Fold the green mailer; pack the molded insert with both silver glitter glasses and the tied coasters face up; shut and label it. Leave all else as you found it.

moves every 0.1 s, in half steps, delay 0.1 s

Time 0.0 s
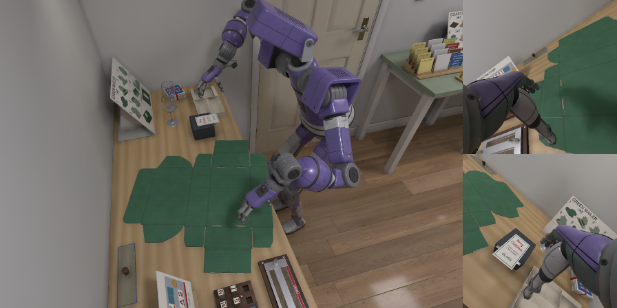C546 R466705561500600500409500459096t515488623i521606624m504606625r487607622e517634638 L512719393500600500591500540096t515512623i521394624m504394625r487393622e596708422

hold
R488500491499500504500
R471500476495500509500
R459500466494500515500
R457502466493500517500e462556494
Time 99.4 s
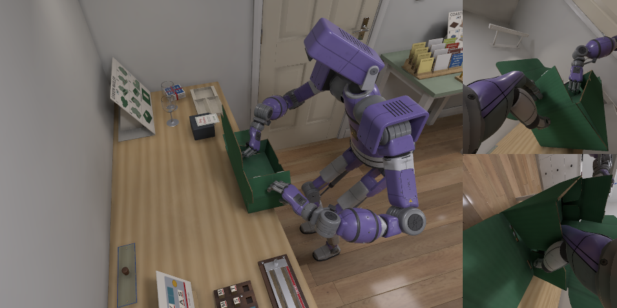C546 R504745489430571494525517405000t515541624i521554625m504551625r488547619e574723569 L536723414448567553546575452046t515484624i521425625m504421625r487420622e640719380

L486510523478522482500i501493500
L487514519474522483500i501495500
L488516515474520483500e445468475
L489516511472518482500i501498500
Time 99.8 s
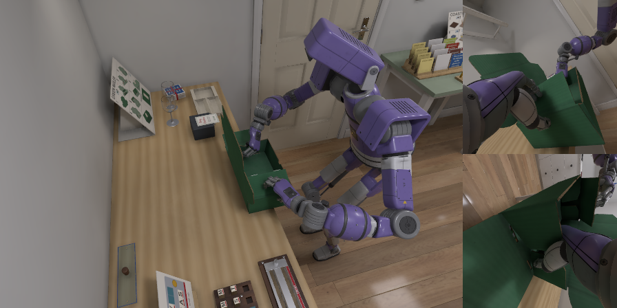C546 R504745490430571494525517405000t516541624i521554625m504551625r488547619e574723569 L534725418466580549545560434051t515486625i521419625m504421625r487420622e629712374

L489516510471518484500i501500500
L490520508471520486500i500502500
L492520506476518487500i499504500
L495514503488510493500
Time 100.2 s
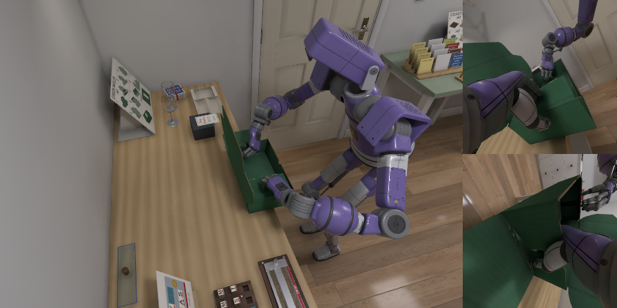C546 R504745490430571494525517405000t516541624i521554625m504551625r488547619e574723569 L532729420484593533539537416052t515486625i522417625m504421625r487420622e617707371

hold
L500510500498500499500i500501500m500498502
hold
Lm500498503
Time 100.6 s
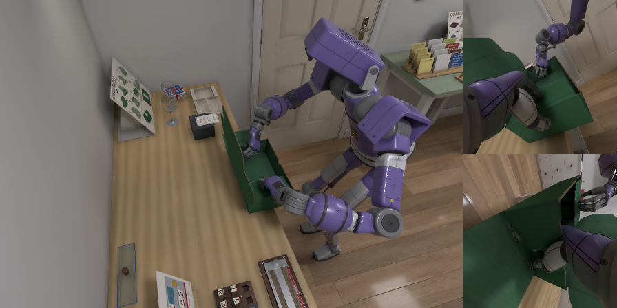C546 R504745490430571494525517405000t516541624i521554625m504551625r488547619e574723569 L532730420487595529537532412050t515486625i521420625m504422624r487420622e614707371

Lm501497503
L499508502
hold
L498514501495504497500t500495500i500505500m500505501r500505500
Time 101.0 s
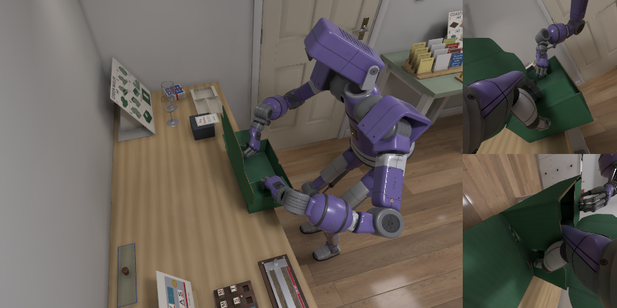C546 R504745490430571494525517405000t516541624i521554625m504551625r488547619e574723569 L532730420487595529537532412051t515486625i521420625m504421625r487420622e614707371

L496526501484512491500m500505500
L493536502474516489500t500495500i500505500m500502500r500505500
L493540502472518488500t500496500i500505500m500499500r500505500
L494534500473516491500t500496500i501500500r500505500
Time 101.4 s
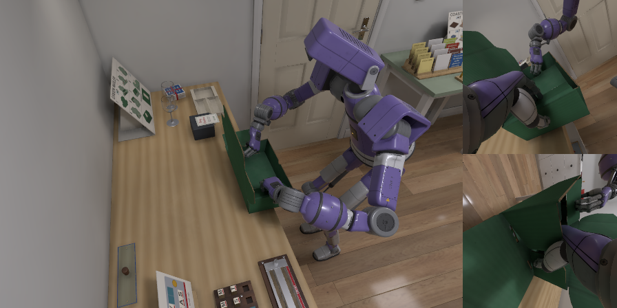C546 R504745490430571494525517405000t516541624i521554625m504551625r488547619e574723569 L531734420493598520531521407043t515482625i521425625m504423626r487425622e609706372

L498536499475508491500t500496500i500499500r500501500
L501534496477502494500t500495500r500498500
R498504499500500500500 L502526494483500495500t499495500
R496504499 L502516494t499495500
